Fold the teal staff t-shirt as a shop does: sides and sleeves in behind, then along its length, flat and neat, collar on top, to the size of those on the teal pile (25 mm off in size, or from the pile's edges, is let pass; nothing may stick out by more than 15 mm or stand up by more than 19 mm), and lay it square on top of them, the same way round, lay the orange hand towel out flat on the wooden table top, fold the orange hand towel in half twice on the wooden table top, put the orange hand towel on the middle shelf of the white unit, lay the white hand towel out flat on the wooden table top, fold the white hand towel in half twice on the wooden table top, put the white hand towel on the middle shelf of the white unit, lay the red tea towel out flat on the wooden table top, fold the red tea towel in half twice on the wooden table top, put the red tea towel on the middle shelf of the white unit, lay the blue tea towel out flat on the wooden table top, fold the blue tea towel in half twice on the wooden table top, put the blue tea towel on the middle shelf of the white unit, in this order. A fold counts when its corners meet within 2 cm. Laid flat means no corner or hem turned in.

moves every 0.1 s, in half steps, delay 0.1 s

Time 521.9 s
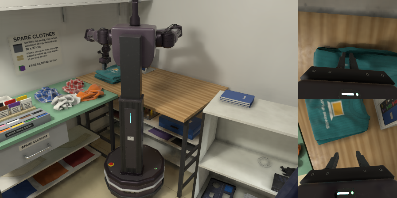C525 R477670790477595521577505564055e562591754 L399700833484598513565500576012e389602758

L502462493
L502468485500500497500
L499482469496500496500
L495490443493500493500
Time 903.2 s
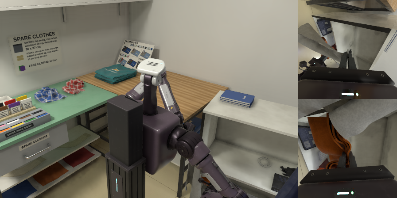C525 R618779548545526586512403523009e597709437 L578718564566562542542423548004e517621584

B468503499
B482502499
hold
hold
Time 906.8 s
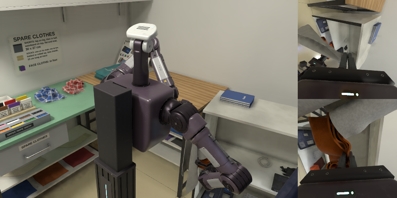C525 R614734543545526586512403523009e591666430 L573674560566563542543423548004e509578579

R497460500e499462501 L497458500e503462500
R497458500e500460503 L497458500e501460501
R497454500e501458501 L497456500e499458501
R497456500e501460501 L497458500e500460500
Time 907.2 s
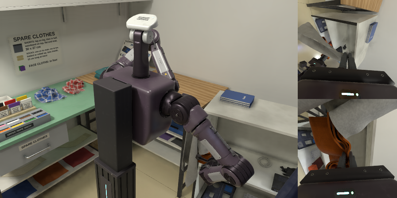C525 R614724543545526586512403523009e591656430 L573664560566563542543423548004e509568579

R497462500e500464503 L496460498e503462500
R500460500e499462501 L496460498e501462501
R499458501e500460500 L497458500e501462501
R497458500e501460501 L497458500e500460500
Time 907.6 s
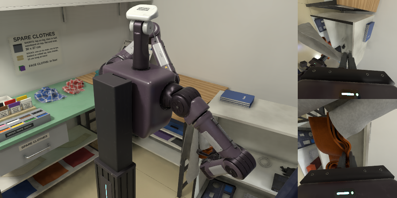C525 R614717543545526586512403523009e591648430 L573656560566563542543423548004e509560579

R497458500e501462501 L497458500e500462500
R497458500e500460500 L497458500e499462501
R497458500e500460500 L497458500e500462503
R497460500e499460501 L497460500e501462501
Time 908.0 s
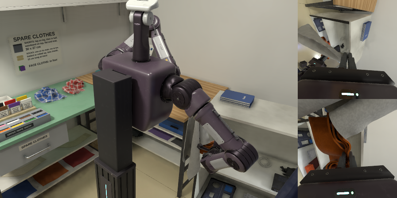C525 R614708543545526586512403523009e591639430 L573647560566563542543423548004e509551579

R497458500e501460501 L497458500e501460501
R497458500e501460501 L496458498e500460500
R497458500e500462500 L496460498e500462500
R497464500e499466501 L497464500e503466500
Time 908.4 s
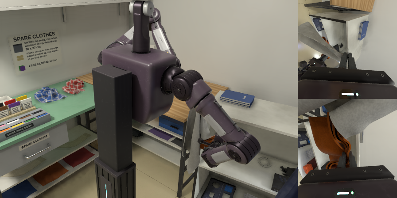C525 R614698543545526586512403523009e591630430 L573638560566563542543423548004e509542579

R497472500e497468505 L497470500e507468499
R497480500e497476505 L497480500e507476499
R499486499e500486503 L497488500e503488500
hold
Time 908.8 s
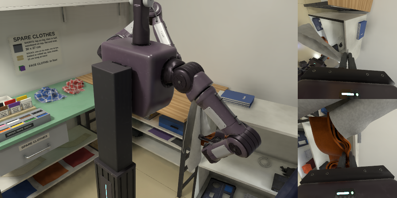C525 R614695543545526586512403523009e590625430 L573634560566563542542423548004e510537578

hold
hold
hold
hold
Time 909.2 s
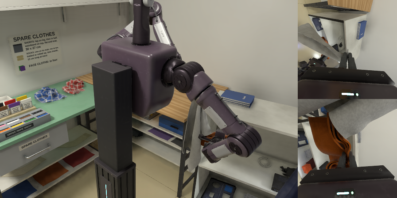C525 R614695543545526586512403523009e591625430 L573634560566563542542423548004e510537578

R497482505499502501500 L492488515
R499464511494504502500 L488480535500504500500
R500446518491506505500 L483470553500506500500
R501434526490508506500 L479464567500506500500
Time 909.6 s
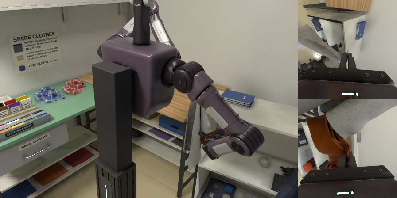C525 R614686546547531583516405526009e593621429 L571629569566563540544423547004e501535586

R503426527488510508500 L479460572501506499500e398486563
R501426526488508508500 L480460571503506500500e395490556
R503426524488508508500 L480458568501508501500e389500550
R506428524488510508500 L480458568501508501500e385508546
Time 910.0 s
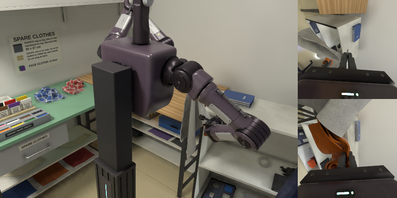C525 R615672551550539577522408533009e597615429 L568622583568563538547423544004e478533599

R503426527488510508500 L479458570500508500500e389518534
R503426527488508508500 L476458569500506500500
R503424527488508508500 L476458569503504500500
R503424527490506506500 L479458567e424534517
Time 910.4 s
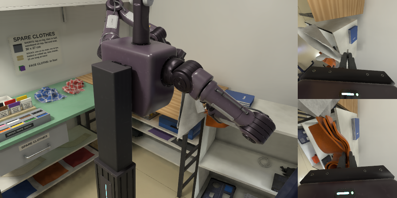C525 R617656557553549570529413539009e601611432 L564613598569563535549423542004e455537605

R504424526493504507500 L481458565501496499500e437538516
R504428526493504507500 L481458565501494499500
R503432524494504505500 L481460563501494499500
R504434523494504505500 L478460560501492499500
